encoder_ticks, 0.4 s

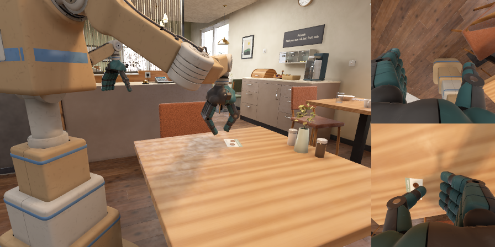R joints 5 57 94 -123 96 65, 409 -538 100, 0 0 -100, -50 87 0, 35, tips 0 -32 180, 43 29 184, 14 29 184, -14 29 184, -43 29 184. L joints 54 16 64 18 -116 100, 653 241 218, 0 0 -100, 0 -100 0, 156, tips 0 97 180, 43 -93 183, 14 -93 183, -14 -93 183, -43 -93 183. Torso joints 550. Camera -440 -766 347, 88 40 -26, 42 -91 0
2101,2693,3118,648,3139,2786,35,0,-32,180,43,29,184,14,29,184,-14,29,184,-43,29,184,2663,2227,2777,2254,731,3181,156,0,97,180,43,-93,183,14,-93,183,-14,-93,183,-43,-93,183,550

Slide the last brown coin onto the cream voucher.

done
